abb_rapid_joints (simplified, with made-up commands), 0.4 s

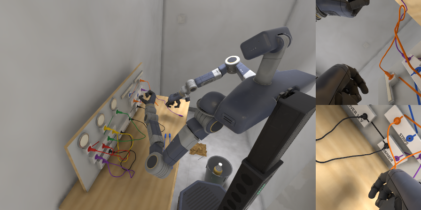R joints 16 92 -118 80 74 -29 23, 550 21 90, 11 -9 -99, 59 81 -1, 12, tips 17 28 107, 18 66 108, 6 43 74, -10 40 66, -21 39 59. L joints 78 51 -97 97 27 11 -73, 607 242 260, 96 18 19, -19 98 0, 11, tips 17 -28 107, 17 -65 108, 6 -43 75, -10 -40 66, -21 -39 59. Torso joints 637. Base. Camera -244 697 878, 67 -45 -59, -55 -84 2
T_ROB_R: MoveAbsJ [15.7,92.0,-117.7,80.2,73.5,-29.3,22.9], v10, fine, tool0;
T_ROB_R: g_MoveTo 11.7;
T_ROB_R: Set_thumb [17.3,28.0,106.8];
T_ROB_R: Set_index [17.6,66.0,107.9];
T_ROB_R: Set_middle [6.4,43.3,74.4];
T_ROB_R: Set_ring [-9.6,40.1,65.6];
T_ROB_R: Set_little [-21.4,39.0,59.2];
T_ROB_L: MoveAbsJ [78.0,50.7,-97.5,97.4,26.6,10.9,-72.8], v10, fine, tool0;
T_ROB_L: g_MoveTo 10.9;
T_ROB_L: Set_thumb [17.5,-28.4,106.5];
T_ROB_L: Set_index [17.4,-65.4,108.0];
T_ROB_L: Set_middle [6.2,-43.2,74.5];
T_ROB_L: Set_ring [-10.0,-40.5,65.6];
T_ROB_L: Set_little [-21.3,-38.7,59.2];
Set_torso [637.0];
Set_base [0.0,0.0,0.0];

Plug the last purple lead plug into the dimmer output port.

T_ROB_R: MoveAbsJ [14.5,89.8,-114.2,86.8,50.2,-49.5,64.2], v80, fine, tool0;
T_ROB_R: g_MoveTo 12.1;
T_ROB_R: Set_thumb [17.3,27.6,106.0];
T_ROB_R: Set_index [17.6,65.9,108.0];
T_ROB_R: Set_middle [5.6,43.4,74.1];
T_ROB_R: Set_ring [-9.7,40.0,66.3];
T_ROB_R: Set_little [-21.2,39.0,59.2];
T_ROB_L: MoveAbsJ [74.9,38.0,-88.6,92.6,22.2,5.9,-80.7], v150, fine, tool0;
T_ROB_L: g_MoveTo 11.1;
T_ROB_L: Set_thumb [17.5,-28.7,106.9];
T_ROB_L: Set_index [18.0,-65.4,108.1];
T_ROB_L: Set_middle [6.4,-42.9,74.0];
T_ROB_L: Set_ring [-10.2,-40.6,64.9];
T_ROB_L: Set_little [-21.0,-38.7,59.3];
Set_base [0.1,0.1,0.0];
